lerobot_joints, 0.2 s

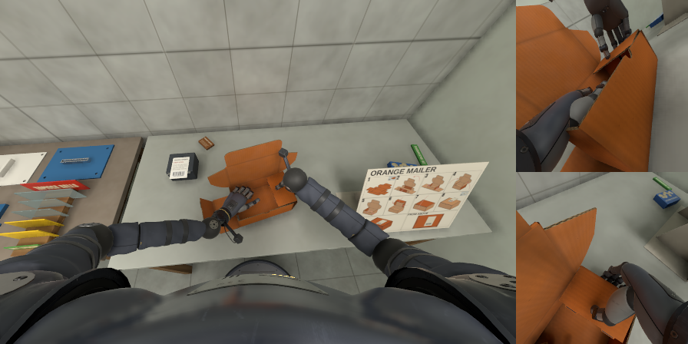R joints 17 22 -47 101 7 -87 120, 471 -105 85, 14 46 -88, 41 -83 -37, 54, tips 15 20 124, 21 91 126, 4 88 125, -12 91 122, -27 88 110. L joints 28 35 -92 86 -60 -34 111, 432 56 3, 39 -22 -89, -73 52 -45, 0, tips 64 -96 80, 23 -81 105, 4 -84 111, -13 -78 106, -32 -69 91. Torso joints 849. Base. Head 0 58. Camera 116 -1 766, 53 0 -85, 0 -100 0
{"right_j1.pos": 17.2, "right_j2.pos": 22.1, "right_j3.pos": -47.2, "right_j4.pos": 100.7, "right_j5.pos": 6.9, "right_j6.pos": -87.3, "right_j7.pos": 120.5, "right_grip.pos": 57, "right_thumb_x.pos": 15.3, "right_thumb_y.pos": 20.4, "right_thumb_z.pos": 123.7, "right_index_x.pos": 20.8, "right_index_y.pos": 91.4, "right_index_z.pos": 126.3, "right_middle_x.pos": 4.0, "right_middle_y.pos": 88.2, "right_middle_z.pos": 125.2, "right_ring_x.pos": -12.5, "right_ring_y.pos": 91.0, "right_ring_z.pos": 121.5, "right_little_x.pos": -27.2, "right_little_y.pos": 87.6, "right_little_z.pos": 109.7, "left_j1.pos": 28.1, "left_j2.pos": 34.6, "left_j3.pos": -92.4, "left_j4.pos": 86.1, "left_j5.pos": -60.2, "left_j6.pos": -34.3, "left_j7.pos": 111.0, "left_grip.pos": 0, "left_thumb_x.pos": 64.2, "left_thumb_y.pos": -95.7, "left_thumb_z.pos": 79.9, "left_index_x.pos": 23.0, "left_index_y.pos": -80.8, "left_index_z.pos": 105.2, "left_middle_x.pos": 4.5, "left_middle_y.pos": -84.0, "left_middle_z.pos": 111.4, "left_ring_x.pos": -12.9, "left_ring_y.pos": -78.2, "left_ring_z.pos": 106.0, "left_little_x.pos": -31.7, "left_little_y.pos": -68.9, "left_little_z.pos": 91.0, "t1.pos": 849.2, "forward.pos": 0.0, "left.pos": 0.0, "turn_left.pos": 0.0, "pan.pos": -0.1, "tilt.pos": 57.9}

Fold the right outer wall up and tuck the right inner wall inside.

{"right_j1.pos": 19.0, "right_j2.pos": 18.5, "right_j3.pos": -52.6, "right_j4.pos": 96.9, "right_j5.pos": -2.9, "right_j6.pos": -91.7, "right_j7.pos": 125.4, "right_grip.pos": 52, "right_thumb_x.pos": 15.3, "right_thumb_y.pos": 23.4, "right_thumb_z.pos": 123.7, "right_index_x.pos": 20.8, "right_index_y.pos": 89.4, "right_index_z.pos": 126.3, "right_middle_x.pos": 4.0, "right_middle_y.pos": 85.7, "right_middle_z.pos": 125.1, "right_ring_x.pos": -12.5, "right_ring_y.pos": 90.7, "right_ring_z.pos": 121.5, "right_little_x.pos": -28.0, "right_little_y.pos": 88.1, "right_little_z.pos": 109.5, "left_j1.pos": 27.2, "left_j2.pos": 34.1, "left_j3.pos": -91.7, "left_j4.pos": 83.8, "left_j5.pos": -65.0, "left_j6.pos": -33.3, "left_j7.pos": 116.3, "left_grip.pos": 0, "left_thumb_x.pos": 64.5, "left_thumb_y.pos": -95.7, "left_thumb_z.pos": 79.3, "left_index_x.pos": 23.0, "left_index_y.pos": -80.7, "left_index_z.pos": 105.1, "left_middle_x.pos": 4.5, "left_middle_y.pos": -83.8, "left_middle_z.pos": 111.3, "left_ring_x.pos": -12.9, "left_ring_y.pos": -78.1, "left_ring_z.pos": 106.0, "left_little_x.pos": -32.1, "left_little_y.pos": -69.1, "left_little_z.pos": 91.2, "t1.pos": 847.8, "forward.pos": 0.0, "left.pos": 0.0, "turn_left.pos": 0.0, "pan.pos": -0.1, "tilt.pos": 57.9}
